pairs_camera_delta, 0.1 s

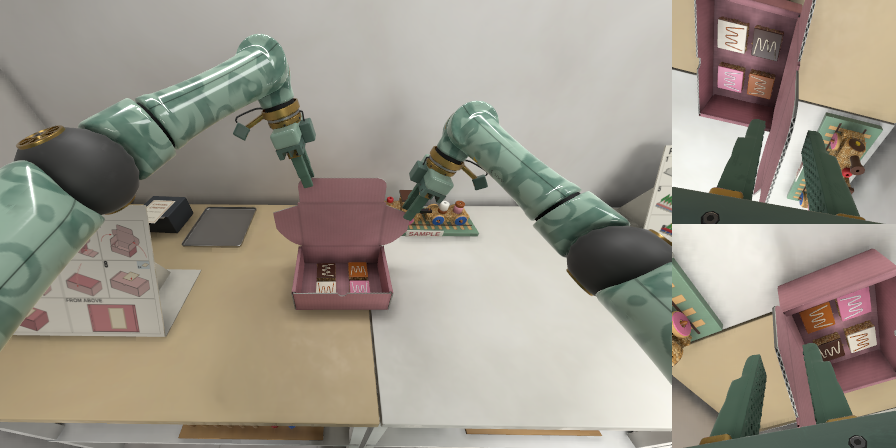R 174 -33 581, -33 69 65, -15 64 -76, 30. L -62 -102 531, 27 74 62, -1 -64 77, 30. Base. Head 3 41. Camera 1344, 0 -75 -66

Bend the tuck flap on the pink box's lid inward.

R: position x=-8 y=+14 z=+16 rotation rx=+0.4 ry=-0.8 rz=-0.7 grip=-2 | L: position x=+6 y=+20 z=+19 rotation rx=-0.3 ry=-0.2 rz=-0.2 grip=-3
